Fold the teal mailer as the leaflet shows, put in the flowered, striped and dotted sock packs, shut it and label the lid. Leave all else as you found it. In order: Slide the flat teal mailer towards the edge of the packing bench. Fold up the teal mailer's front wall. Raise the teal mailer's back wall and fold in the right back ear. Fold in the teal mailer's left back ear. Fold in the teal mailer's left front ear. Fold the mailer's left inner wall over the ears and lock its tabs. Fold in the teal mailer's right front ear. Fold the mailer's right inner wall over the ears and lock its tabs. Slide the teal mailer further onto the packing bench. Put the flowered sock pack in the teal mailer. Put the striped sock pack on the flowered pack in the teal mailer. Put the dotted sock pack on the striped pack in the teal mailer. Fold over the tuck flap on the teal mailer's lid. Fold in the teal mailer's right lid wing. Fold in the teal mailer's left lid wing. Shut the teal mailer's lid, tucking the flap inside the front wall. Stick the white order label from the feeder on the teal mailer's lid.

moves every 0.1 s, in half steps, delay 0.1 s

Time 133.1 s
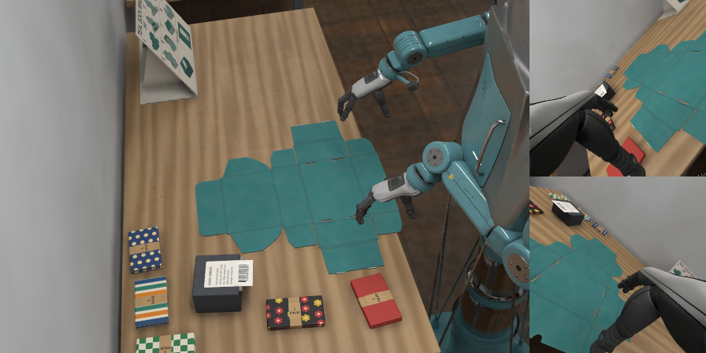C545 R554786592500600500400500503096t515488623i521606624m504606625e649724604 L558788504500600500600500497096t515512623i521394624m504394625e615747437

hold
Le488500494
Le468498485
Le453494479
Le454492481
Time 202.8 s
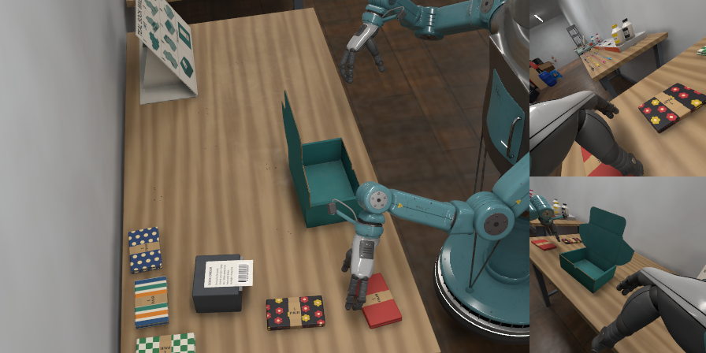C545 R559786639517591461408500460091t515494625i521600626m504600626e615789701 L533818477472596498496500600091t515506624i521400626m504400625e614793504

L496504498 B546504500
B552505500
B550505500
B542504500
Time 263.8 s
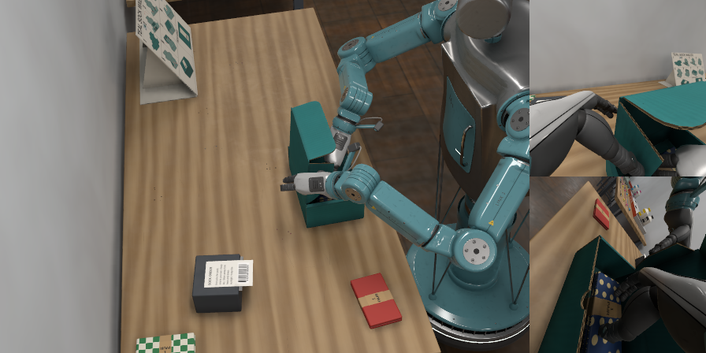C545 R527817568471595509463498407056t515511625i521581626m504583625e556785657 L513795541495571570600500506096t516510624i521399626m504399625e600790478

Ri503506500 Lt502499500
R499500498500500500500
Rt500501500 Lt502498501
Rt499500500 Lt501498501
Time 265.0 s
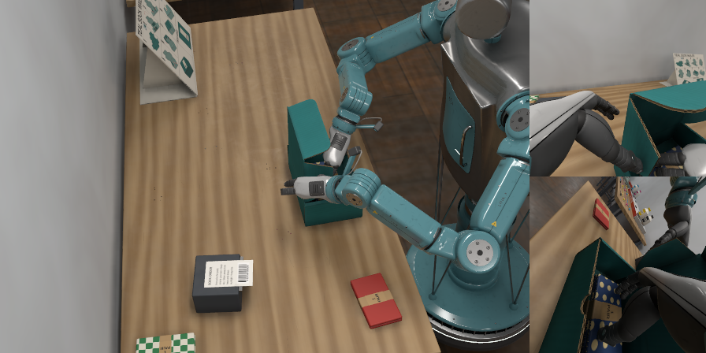C545 R528816568473596509461498408071t515504625i521591625m504590626e555784658 L513794533495571571600500507077t515499625i521407627m504407625e602788474

R530418570473524473500 L481478464500500503500t500498500i500495499m500503500
R532434598471526470500 L492486483t500488500i500502501m500506500
R522458621471526470500 L499492496499498506500t500499500i500502500m500501500
R508478632471524470500 L499494498498498507500t500502500m500499500
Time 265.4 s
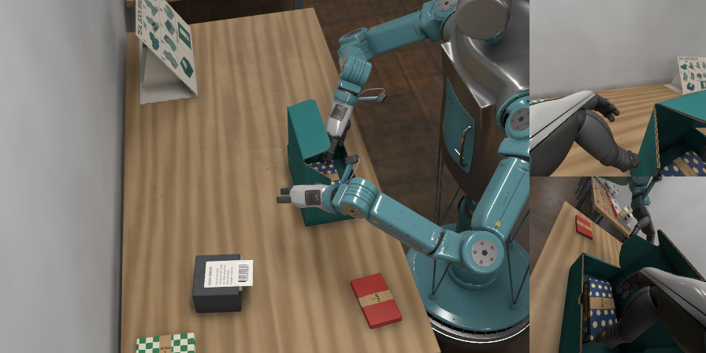C545 R534802583493600493445491417072t515503625i521591625m504590625e562782678 L511790527494571571600502507068t515492625i521407626m504411625e602786473

R500490638472524468500 L500496500499500506500
R498492639472526468500e608442639 L502494499501500507500
R500492638471526470500 L500494497501500507500
R495490632472524471500 L500494497499498506500
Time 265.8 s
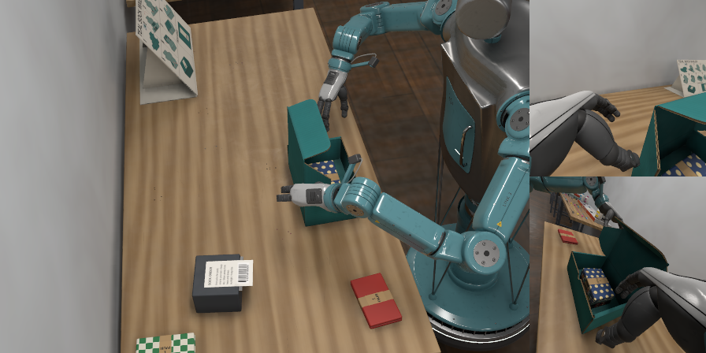C545 R535799611512595472429488430072t515503625i521591625m504590625e584771706 L510788526490570570599507507072t515497625i521409626m504410625e603786472

R458480585474522480500 L500494497499498506500
R415472532477522490500 L500494497499500506500
R389470496479520493500 L498496497499500506500
R383468488481520495500 L499494498501500507500
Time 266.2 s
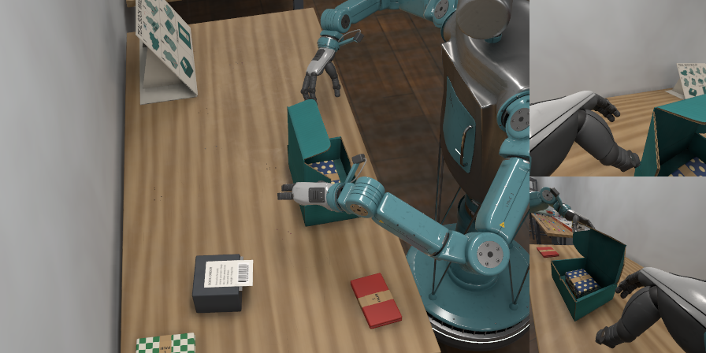C545 R524794625517586453418486445072t515503625i521591625m504590625e586769709 L510787526486570570599511508072t515497625i521409626m504409625e604786472

R389468479479522496500 L500492497499500508500
R395472468480522498500 L502494496499500506500
R410478451480520498500 L500496497499498506500
R430482438482520497500 L500494497499498506500
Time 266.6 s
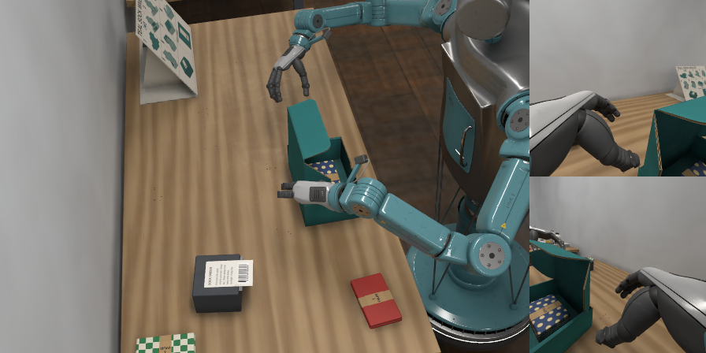C545 R501787619512578438410482460072t515503625i521591625m504590625e573776696 L510786525483570570598516508072t515497625i521409626m504409625e605787471

R468488428483518498500 L500492497501500507500
R504494425484514500500 L503494500501502507500
R530502438489498506500e501514492 L512500516497514510500
R539506453496478514500 L523504535494528515500
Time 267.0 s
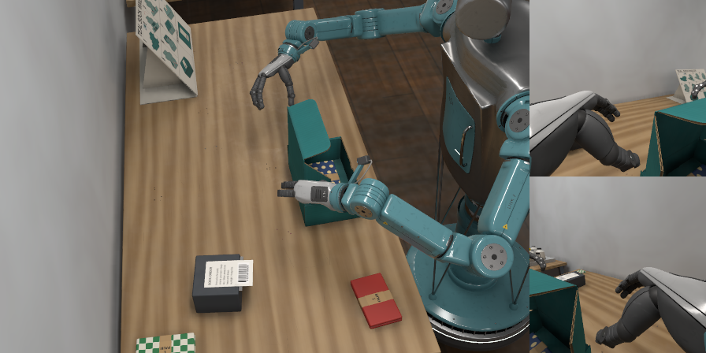C545 R496785606506570429406480472072t515503625i521591625m504590625e569780690 L510784525480569570598520508072t515497625i521409626m504409625e606787471

R543508458499462521500 L527508553493538521500
R545506451499456524500 L526506561495544522500
R544506447499454524500 L523506561493546521500
R543508451500454523500t501499500 L523506561492546522500
